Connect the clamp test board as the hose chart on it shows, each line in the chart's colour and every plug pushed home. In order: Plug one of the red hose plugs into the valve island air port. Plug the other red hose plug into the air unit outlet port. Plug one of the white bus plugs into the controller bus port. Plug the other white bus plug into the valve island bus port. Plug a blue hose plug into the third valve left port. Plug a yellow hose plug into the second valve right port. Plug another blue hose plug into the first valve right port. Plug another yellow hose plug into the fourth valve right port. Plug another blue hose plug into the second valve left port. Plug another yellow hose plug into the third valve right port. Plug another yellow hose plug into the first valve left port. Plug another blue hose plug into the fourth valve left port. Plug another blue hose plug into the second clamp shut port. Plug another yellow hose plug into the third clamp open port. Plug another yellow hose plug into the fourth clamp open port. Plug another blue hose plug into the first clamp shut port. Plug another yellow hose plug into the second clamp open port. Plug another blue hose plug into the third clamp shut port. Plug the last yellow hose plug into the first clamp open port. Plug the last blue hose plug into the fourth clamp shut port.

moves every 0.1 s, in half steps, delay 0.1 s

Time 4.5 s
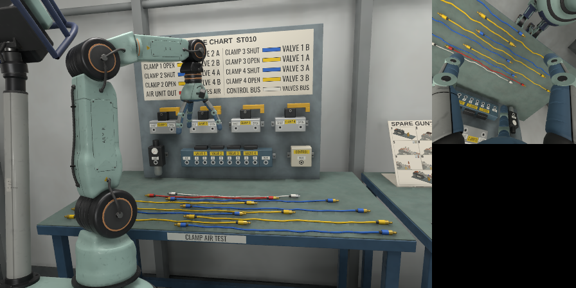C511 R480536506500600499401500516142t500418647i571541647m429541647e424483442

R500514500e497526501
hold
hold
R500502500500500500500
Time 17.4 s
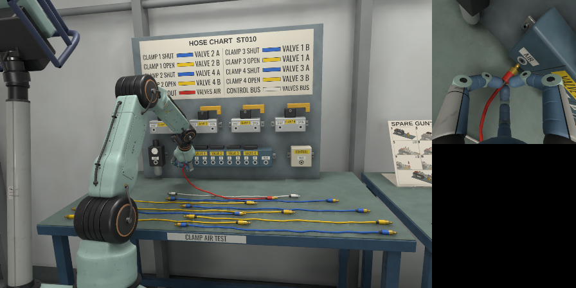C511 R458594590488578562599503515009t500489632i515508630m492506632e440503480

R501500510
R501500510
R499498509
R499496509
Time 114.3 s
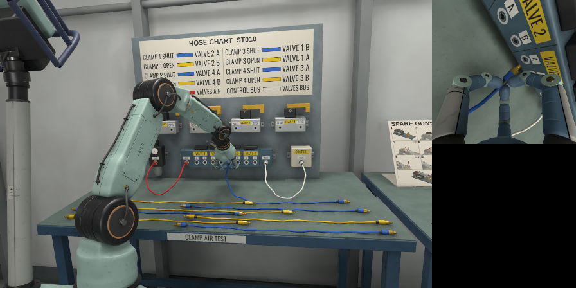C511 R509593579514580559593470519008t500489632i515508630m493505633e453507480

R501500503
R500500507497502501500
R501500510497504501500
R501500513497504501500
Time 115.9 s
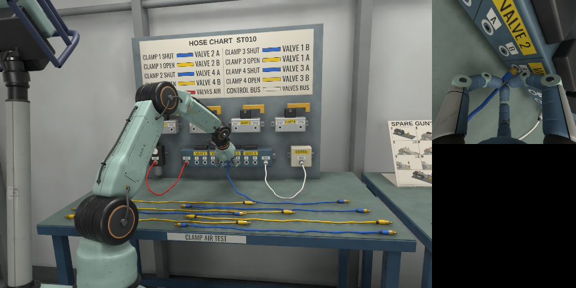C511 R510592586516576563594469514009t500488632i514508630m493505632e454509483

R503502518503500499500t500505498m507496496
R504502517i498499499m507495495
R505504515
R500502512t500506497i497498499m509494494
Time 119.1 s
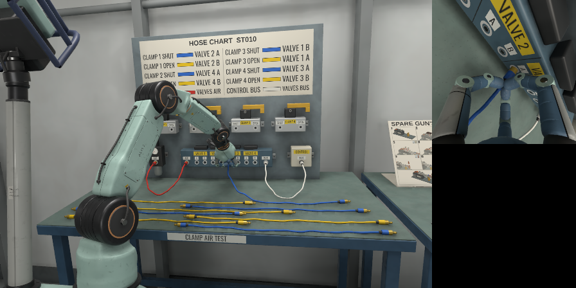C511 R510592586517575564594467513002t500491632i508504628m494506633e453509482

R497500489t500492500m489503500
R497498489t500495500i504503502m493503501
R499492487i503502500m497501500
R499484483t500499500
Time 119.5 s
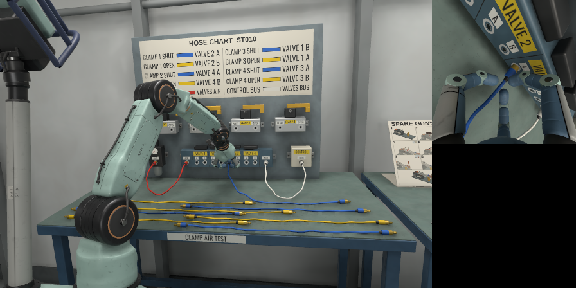C511 R510592584517575564593467513021t500480633i515509633m483509632e453508481

R495470474
R495458466t500501500
R496460465498504503500
R495470466496508507500
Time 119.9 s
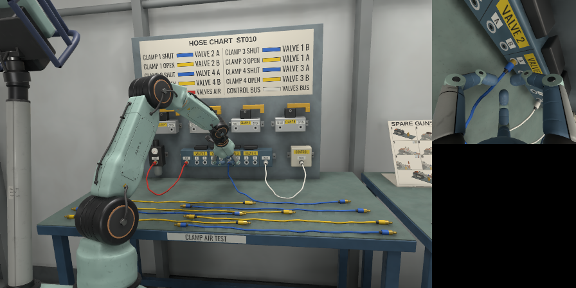C511 R509586579517574565593467513024t500479633i517510632m482510632e450504476

R495470466493514512500
R494470464487520518500
R497474460486524519500
R499482460484528518500
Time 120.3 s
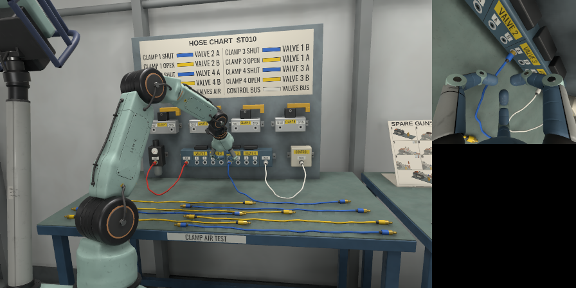C511 R508579571517579559597476505024t500480633i517510632m482510632e446500470

R505488458485530517500
R506498457484530514500
R508506458485530512500
R508512458485532512500
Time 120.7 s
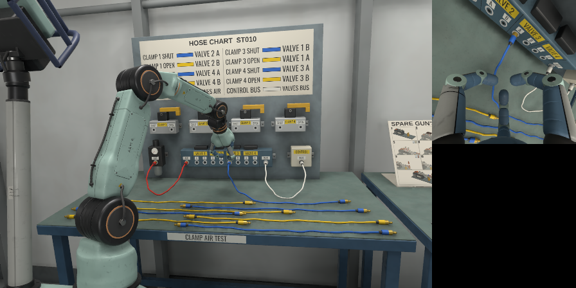C511 R508577561518587546598488485024t500480633i517510632m482510632e445498468

R509516459485532509500
R510516461487532506500
R508516460488534504500
R508516460487534501500
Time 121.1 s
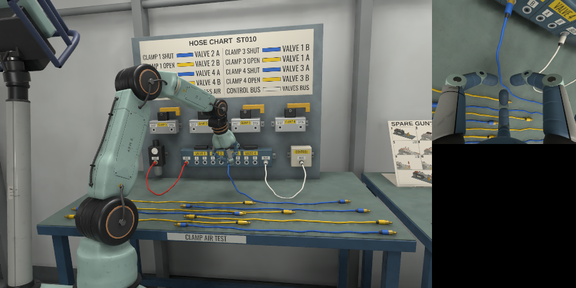C511 R510580552521592532592492463024t500480633i517510632m482510632e444497467

R510516461488534500500
R510518461489534498500
R509518459490534496500
R508516460492534495500
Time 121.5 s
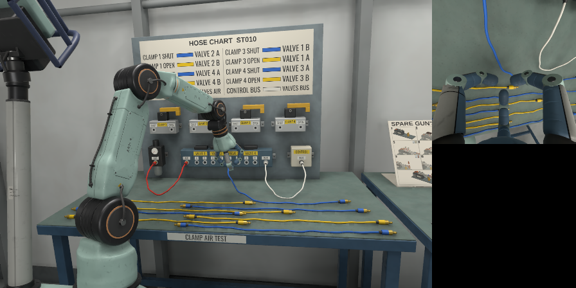C511 R512583542527594518580489441024t500480633i517510632m482510632e443497467

R508516460493536493500
R508516460496536491500
R508518460497534489500
R509520463497534486500
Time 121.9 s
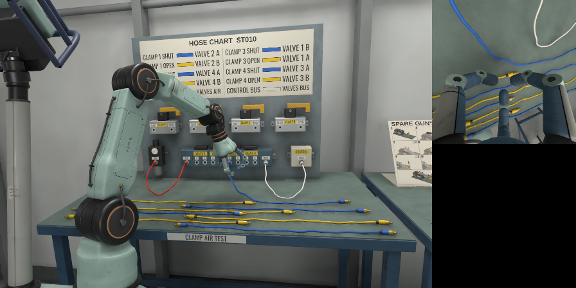C511 R514587533535593506561482423024t500480633i517510632m482510632e442497466

R508526468500532486500
R508534472500530486500
R508550479501526487500
R509562489502520489500
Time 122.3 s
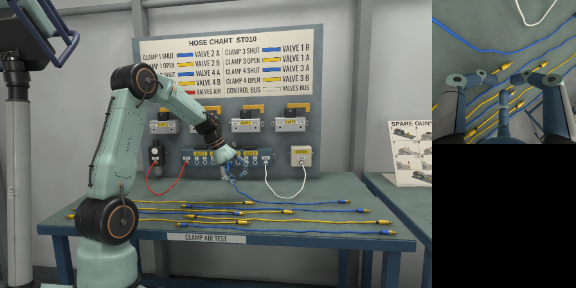C511 R516593525545589495538476411024t500480633i517510632m482510632e442497467

R509562494500512493500
R507550497
R504534498
R504520498
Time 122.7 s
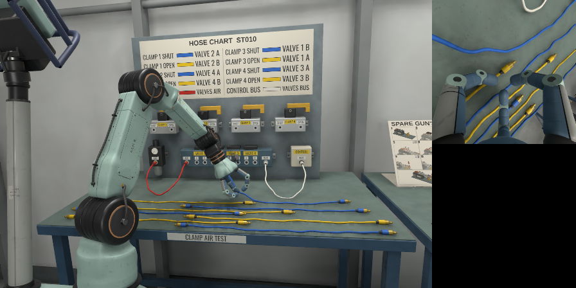C511 R518605523549587491528475407024t500480633i517510632m482510632e445500472

R503510499
hold
hold
R500500500
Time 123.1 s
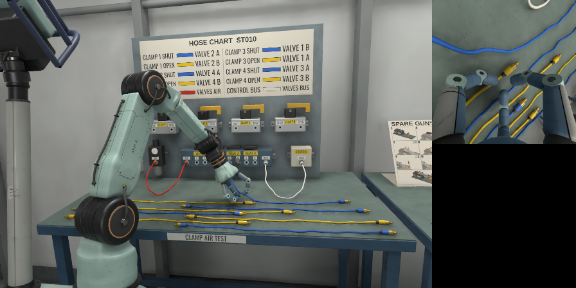C511 R519608523549587491528475407024t500480633i517510632m482510632e446501474

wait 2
R501502498
R504506498
R507508500
R507510500500502500500
R507510497
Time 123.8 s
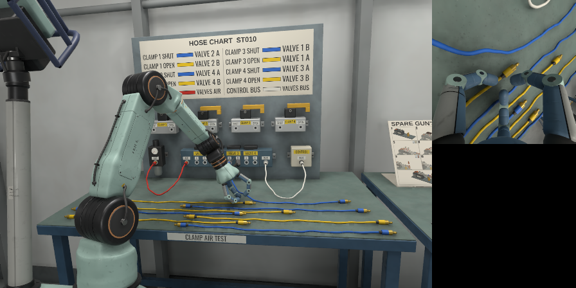C511 R520609523549587491528475407024t500480633i517510632m482510632e447502474

R507508497
R507508500
R507508500502500501500
R507508500502502501500
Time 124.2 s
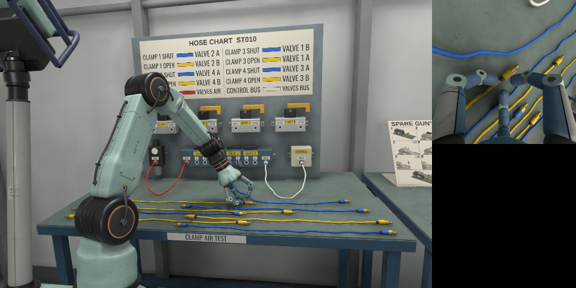C511 R521611523549587491527475407024t500480633i517510632m482510632e448503475

R507510497
R506510499
R503510499
R500510500
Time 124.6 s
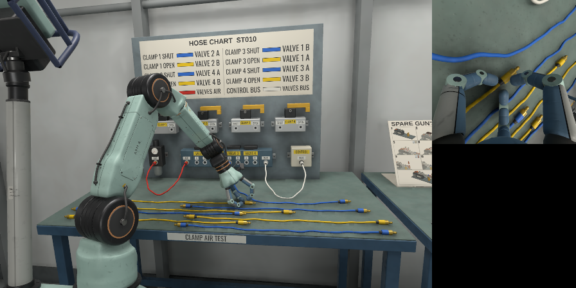C511 R523613522549587491526475407024t500480633i517510632m482510632e450504476

R500508500
R500500500m500500501
hold
hold
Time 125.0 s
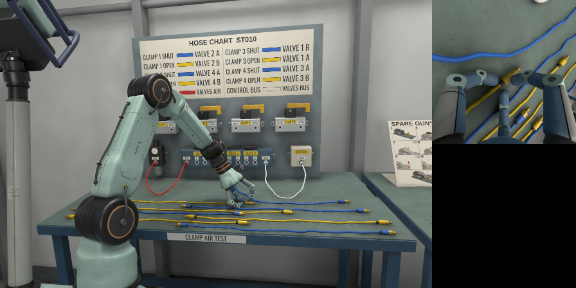C511 R522614522549587491526475407024t500480633i518510632m483510632e450504476

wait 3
R501506498t500503500i497498500m503498500
R501512498t500505500i496498500m504497500
R500512500m504497500
R500514500t500504500i496498501m504497500
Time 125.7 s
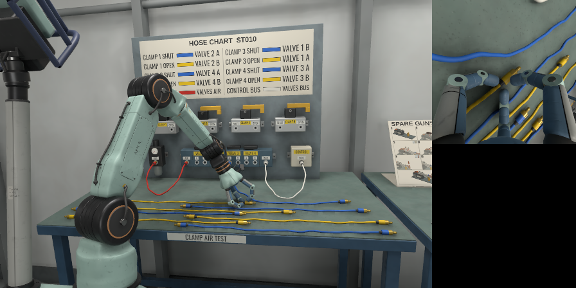C511 R522614522549587491526475407020t500483633i517510632m485509632e450504477

R500516500t500504500m504498500
Rt500499500m504498500
Ri501499501m504498500
Rm504497500
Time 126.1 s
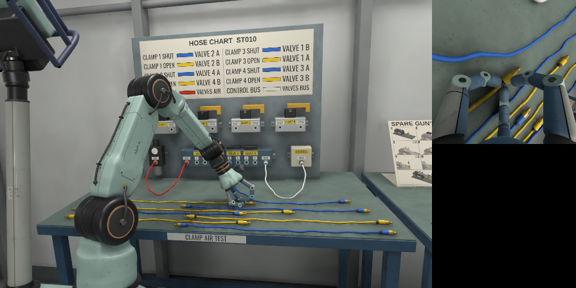C511 R522614522549586491526476407015t500486633i517512632m490506633e450504477

R502516501i501499501m504497500
R502512501t500499500m500499499
R502504501t500503499i496497499m505497496
R500490500t500507496i490494495m509494491
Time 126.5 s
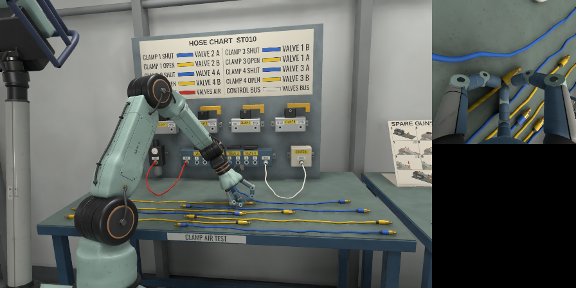C511 R522615522549587491526476407014t500486632i518511631m493505633e450504477

R500474500t500510494i487493493m512492489
R497462501t500508496i491495496m510493492
R492452502t500506497i497498500m508494494
R489450503t500506497m509493494
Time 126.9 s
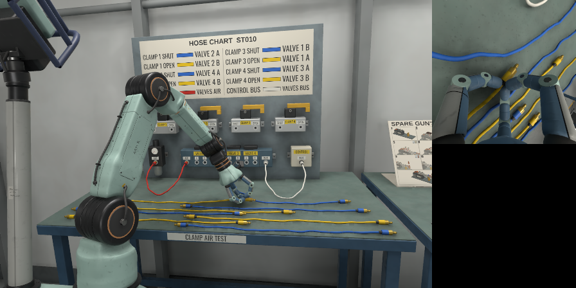C511 R522610522549587491526475407004t500488631i509505626m494505631e448502474

R492468502i499499501
R497488501t500507497
Rt500507496m510492492
Rt500508496i498499500
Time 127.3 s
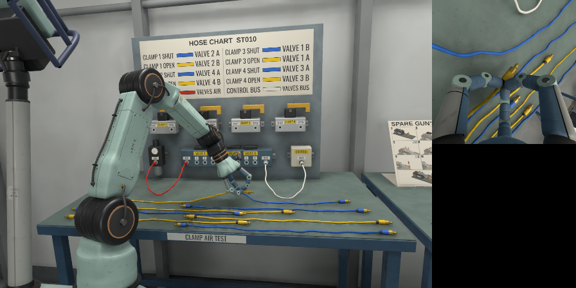C511 R520603523549587491526476407004t500488632i509505627m495505633e446500471

hold
R499498502500498500500
R498490511499490506500
R495480520498478515500
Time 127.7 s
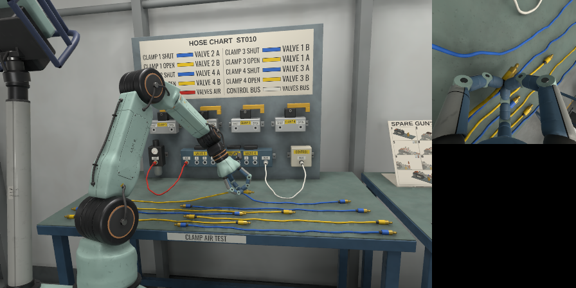C511 R521602523549587491527475407003t500489633i509505628m495506633e446500471

R493468531499464525500t500508495i497499499m511491491
R491458541501452529500i497498498m512491490
R488456546506446528500t500509494i495497497m513490489
R485456550510442525500t500511492i494497496m515489487
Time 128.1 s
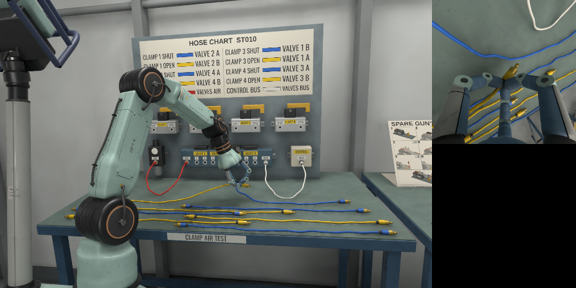C511 R519596529535594501553481417003t500489633i509505628m495506634e446499470

R484460552516440519500i493497496
R482466555520442513500
R478472557525444506500m515488486
R474478557528444501500
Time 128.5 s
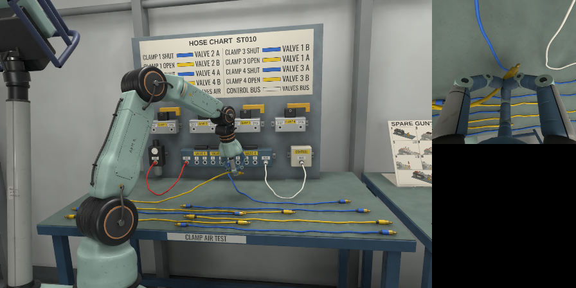C511 R515588542516596522585498447001t500490633i508502628m495507634e448499468

R473484559532446494500
R469492561533448488500
R466506562535452482500
R465516560535456475500
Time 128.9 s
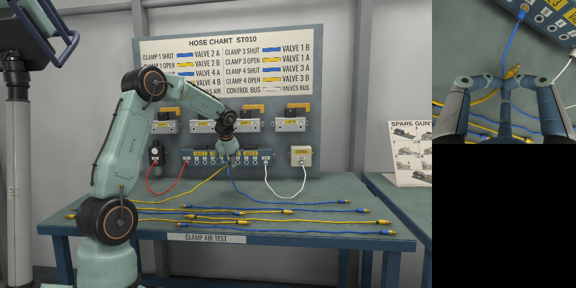C511 R508584555506588547599501486001t500490633i507502628m495507634e448499468

R463528559529468476500
R463534559521478482500
R473530554511488490500
R486522545
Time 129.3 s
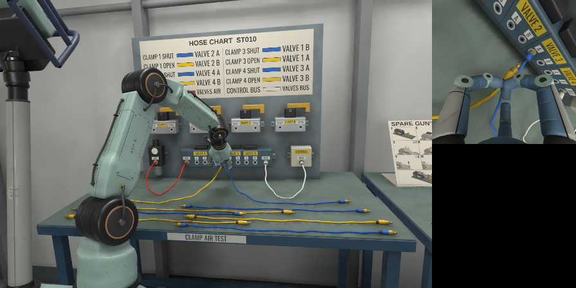C511 R501589570505575565598485510001t500490633i508502628m495507634e448500471

R496514537t500509494i496500498m514488489
R502510532t500508495i498501500m512489491
R501508524
R502504515i497500499m512489490
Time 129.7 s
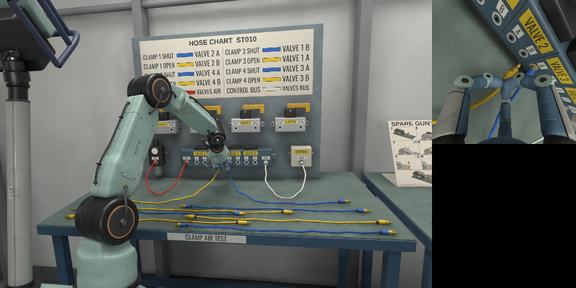C511 R500592578505574567598484511001t500490633i508502628m495507634e450504477

R502502508t500507495i498501499m510490491
Rt500506496i499502500m509491492
R499500502501500498500
hold
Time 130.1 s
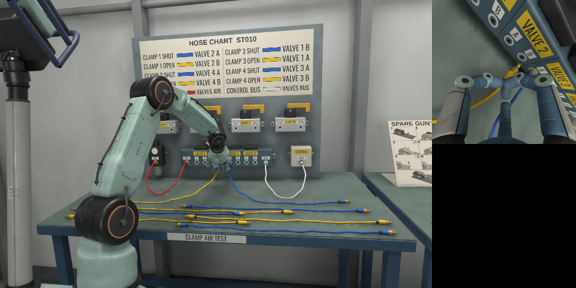C511 R500593581505574567598484511002t500490633i508503629m495507635e451505478

R500500500t500507496i498501500m510490492
Rt500508495i497500499m511490491
Rt500507495i498501499m510490491
Rt500507495i498501500m509491492
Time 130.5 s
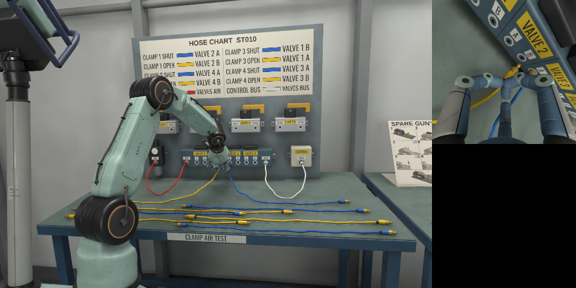C511 R500593581505574567598483511002t500490634i509503629m495507635e451505478

R498500503497498501500
R496498510494496501500
R497498512493496503500i498501499m510490492
R498500511492498502500t500508494i496500498m512489490
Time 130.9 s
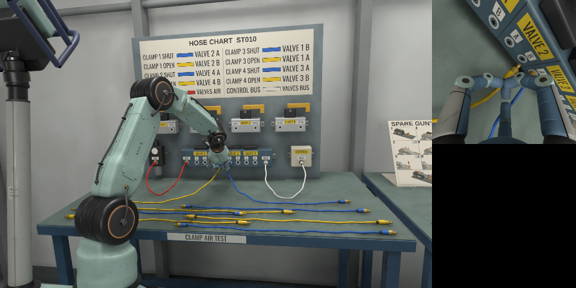C511 R500593582504575565598483513002t500490634i509503629m495507635e451506479

R498500511t500509493i495499497m513489488
R500500512t500507496i498501500m510490492
R503498511
R504496509
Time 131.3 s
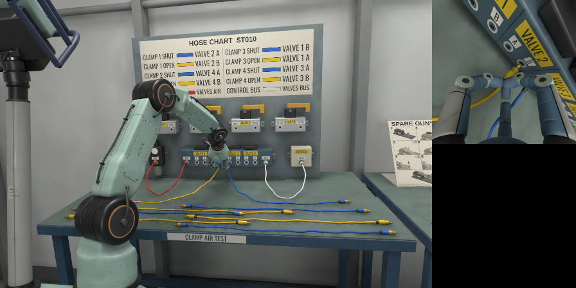C511 R499593584503578563598485514001t500490634i508502629m495507635e452508481

R502496508t500507495i498501499
R501494510t500508495i497501499
R501496513506500499500t500508494i497500498m511490490
R503500514511502497500t500509494i496500498m512489490
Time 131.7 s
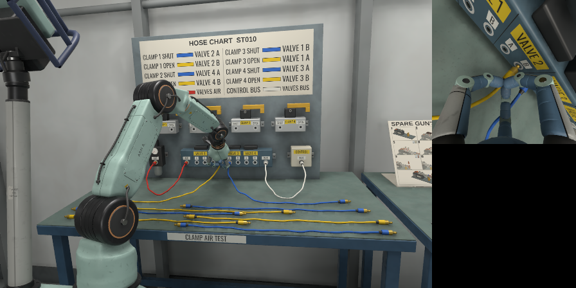C511 R500592586503578563598485514002t500490634i508503630m495507636e452508482

R503502514508502498500t500509493i495500497m513489488
R502500515t500510493i495499497
R503502518i494499496m514488487
R504504517t500511493m515488487
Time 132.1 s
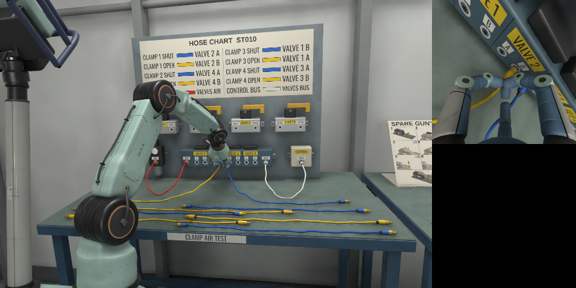C511 R500592587504575566598483513001t500490634i508502629m495506636e452508482

R504504517t500512492m516487486
R502502515i493498495m516487485
R500496512
R500498512t500513491i492498494m518486484
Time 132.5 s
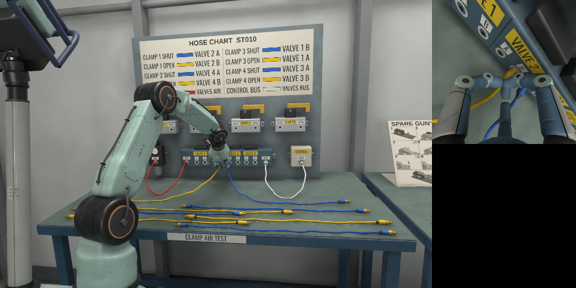C511 R500592588504575566598483513001t500490634i507502629m495507635e453509483

R501502513
R502504515
R503502521
R503502525
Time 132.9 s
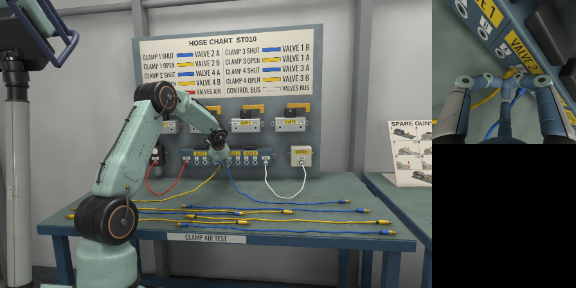C511 R500592588504575566598483513001t500490634i507502629m495507635e453509483

R504502528
R501504506500500500500
R500504504
hold
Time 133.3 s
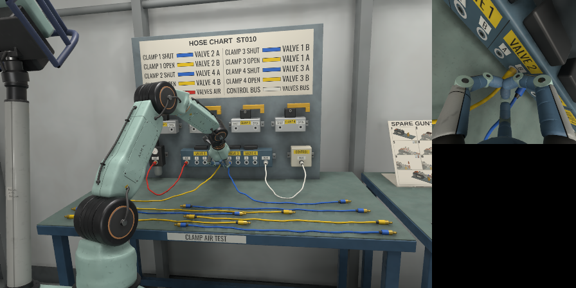C511 R500592588504575566598483513001t500490634i507502629m495507635e453509483

hold
hold
hold
R499502502503500499500
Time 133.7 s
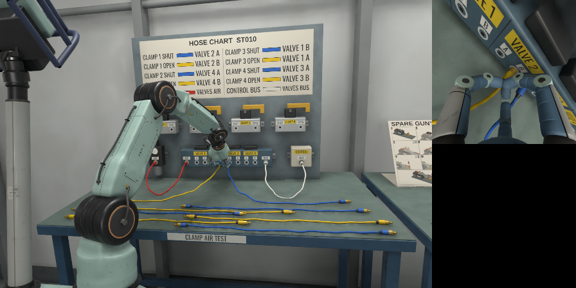C511 R500592588504575566598483513001t500491634i507502629m495507635e453509483

R499500497
R499500494
R498500492t500511492i494499496m515486485
Rt500508495i497501499m511488490
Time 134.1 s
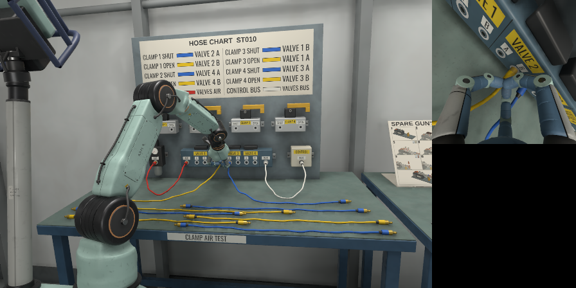C511 R500592588504574567598483513000t500491634i507502629m496507636e452508482

R499498494t500509494i496500498m512487489
Rt500510493i494499497m514487487
Rt500511492i492498495m515486485
Rt500512491i491497494m517485484
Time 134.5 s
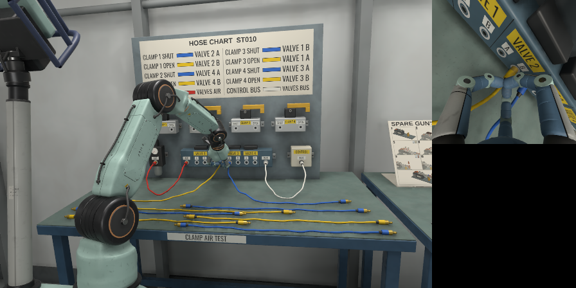C511 R500592587504574567598483513001t500492634i508502630m497508636e452508481

Rt500513490i490497493m517484482
hold
R500500496
hold
